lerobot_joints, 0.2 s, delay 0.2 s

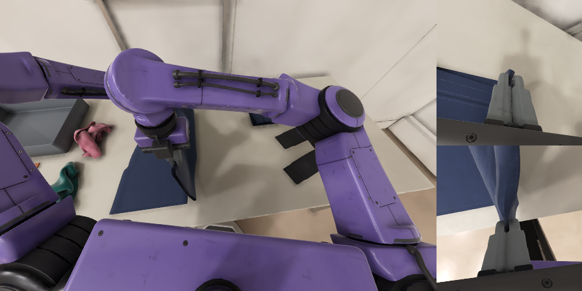R joints 103 -6 106 94 -25 -130 -41, 283 132 1075, -6 -2 -100, 22 -97 0, 4. L joints 139 34 15 100 -82 -12 -98, 652 280 953, 67 -16 -72, 21 -89 40, 5. Torso joints 713. Base. Head 6 57. Camera 119 7 1416, 54 5 -84, 10 -100 0
{"right_j1.pos": 103.0, "right_j2.pos": -6.3, "right_j3.pos": 105.9, "right_j4.pos": 94.2, "right_j5.pos": -25.5, "right_j6.pos": -129.6, "right_j7.pos": -41.3, "right_grip.pos": 4, "left_j1.pos": 139.3, "left_j2.pos": 33.9, "left_j3.pos": 15.0, "left_j4.pos": 99.8, "left_j5.pos": -81.9, "left_j6.pos": -12.1, "left_j7.pos": -97.6, "left_grip.pos": 5, "t1.pos": 713.5, "forward.pos": 0.0, "left.pos": 0.0, "turn_left.pos": 0.0, "pan.pos": 5.6, "tilt.pos": 57.4}

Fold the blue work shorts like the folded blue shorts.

{"right_j1.pos": 100.7, "right_j2.pos": -11.7, "right_j3.pos": 105.6, "right_j4.pos": 89.2, "right_j5.pos": -29.1, "right_j6.pos": -129.8, "right_j7.pos": -41.6, "right_grip.pos": 0, "left_j1.pos": 135.3, "left_j2.pos": 47.7, "left_j3.pos": 17.7, "left_j4.pos": 99.2, "left_j5.pos": -79.2, "left_j6.pos": -10.1, "left_j7.pos": -112.0, "left_grip.pos": 0, "t1.pos": 712.6, "forward.pos": 0.0, "left.pos": 0.0, "turn_left.pos": 0.0, "pan.pos": 5.6, "tilt.pos": 57.5}
